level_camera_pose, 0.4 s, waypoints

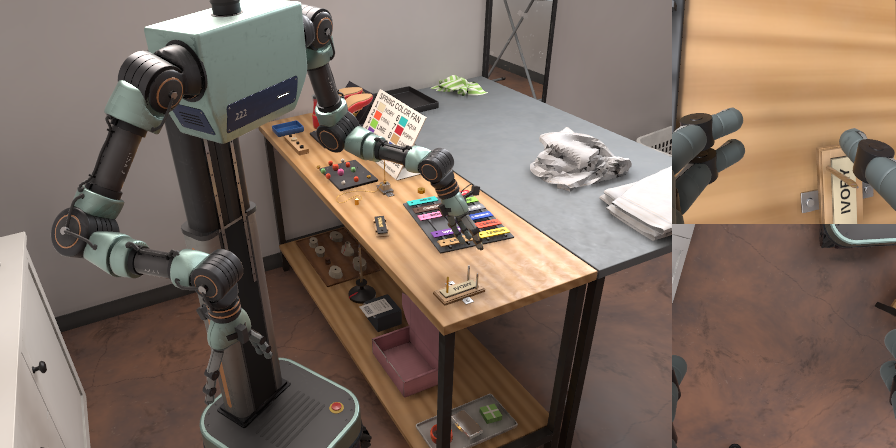R -250 830 845, 0 100 0, 61 0 80, 126, tips 0 -75 146, 12 74 147, -12 74 147. L 302 891 1358, 39 91 -15, 28 -27 -92, 64, tips 0 46 146, 12 -35 147, -12 -34 147. Base. Camera 976, -4 51 86, 100 7 0
R438708461500600500561500580126t500500500i500500500m500500500 L576723589539591485528473408064t500500500i500500500m500500500 B500500500

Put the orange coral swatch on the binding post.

L583725607542591492526480406038t500483500i500510500m500509500
